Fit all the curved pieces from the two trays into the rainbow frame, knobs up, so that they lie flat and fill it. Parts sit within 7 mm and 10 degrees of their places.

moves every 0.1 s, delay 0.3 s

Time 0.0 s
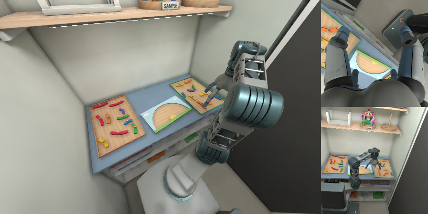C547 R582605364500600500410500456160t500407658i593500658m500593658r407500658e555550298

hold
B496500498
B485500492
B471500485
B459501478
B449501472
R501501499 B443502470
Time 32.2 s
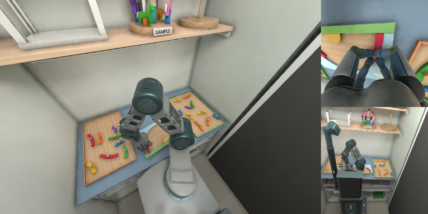C547 R473686334523596517405519525014t500485657i514500655m500517657r483500657e490560318

R500497500i511500504m500501501
R500492500i511500504m500501501
R497487501m500499500
R493484501499499501500i496500500
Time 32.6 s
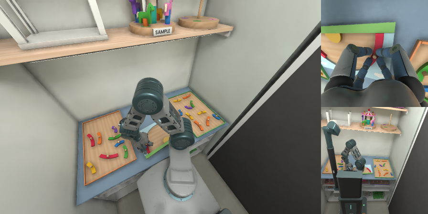C547 R473686334523596517405519525024t500478657i519500655m500522657r478500657e490560318

R484486502i493500499
R475490504498499502500
R463495505497498502500i496500499
R455499506497497503500
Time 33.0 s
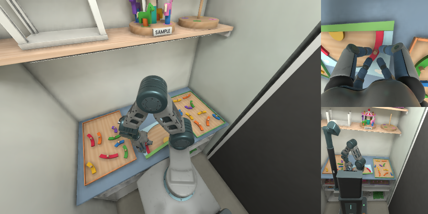C547 R472681334523596516405518525025t500478657i529500659m500522657r478500657e494557318

R449501506498498503500
R445501507498498503500
R443501507498498503500
R444501507498498504500
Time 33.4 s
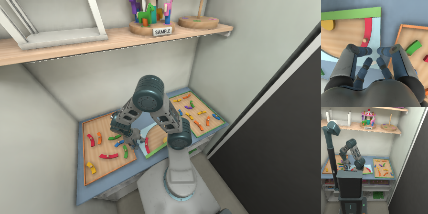C547 R460678336520597514404517522025t500478657i522500658m500522657r478500657e489559320

R444501507498498504500
R444500508497498504500
R443501507497497504500e470520506
R444501507498498504500e469523505
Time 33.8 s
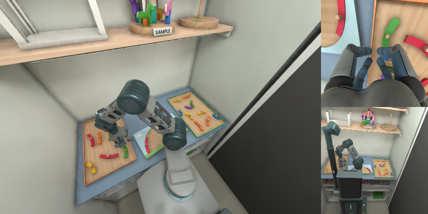C547 R434679339515598510403513519025t500478657i522500658m500522657r478500657e475564322

R445501507498498504500
R444501507498498504500
R443501507498497504500
R444501507498498504500
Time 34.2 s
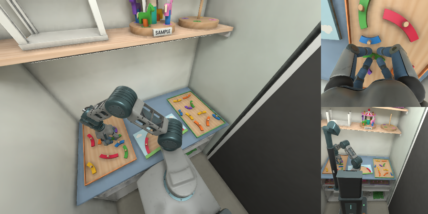C547 R413679341511599507402510515025t500478657i522500658m500522657r478500657e461573324

R447501507498498504500
R452501506498498504500
R462502505498498504500
R471504504499498504500
